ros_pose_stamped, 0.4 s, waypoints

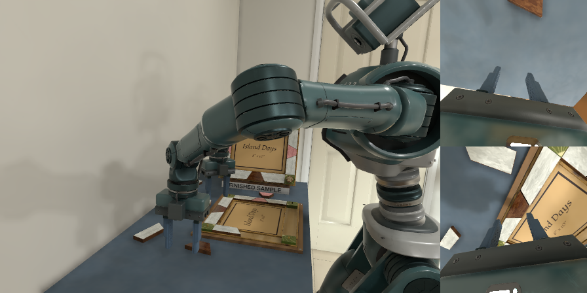R 483 -123 80, 0 0 -100, -76 -65 0, 54. L 461 253 85, 0 0 -100, -100 0 0, 54. Base. Camera 224 853 430, 25 -95 -18, -97 -26 4
right_pose: {position: {x: 0.4829, y: -0.1231, z: 0.0795}, orientation: {x: -0.910, y: 0.415, z: 0.000, w: 0.002}}
right_gripper: {position: 0.0538}
left_pose: {position: {x: 0.4608, y: 0.2533, z: 0.0849}, orientation: {x: -0.706, y: 0.708, z: -0.001, w: 0.000}}
left_gripper: {position: 0.0538}
base: {forward: 0.0000, left: 0.0000, turn_left: 0.000}

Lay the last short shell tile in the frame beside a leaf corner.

right_pose: {position: {x: 0.4835, y: -0.1238, z: 0.0790}, orientation: {x: -0.910, y: 0.415, z: 0.001, w: 0.003}}
left_pose: {position: {x: 0.4613, y: 0.2528, z: 0.0846}, orientation: {x: -0.706, y: 0.708, z: 0.000, w: 0.001}}
base: {forward: 0.0375, left: -0.0520, turn_left: 0.000}
